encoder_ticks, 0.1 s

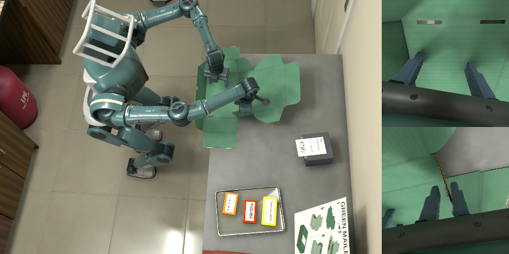R joints 97 6 -93 33 -80 104 -153, 596 -130 889, -17 -1 -98, 1 -100 1, 20. L joints 98 20 -99 89 98 -85 145, 476 48 835, 0 1 -100, 97 -22 0, 70. Torso joints 252. Base. Camera 655 -1036 2591, -15 43 -89, 99 9 -12
3156,2122,988,2427,1137,3234,307,20,3167,2274,926,3056,3161,1083,3697,70,252,0,0,2048

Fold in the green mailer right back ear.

3155,2123,988,2435,1135,3227,312,0,3161,2274,922,3057,3156,1090,3697,70,252,0,0,2048
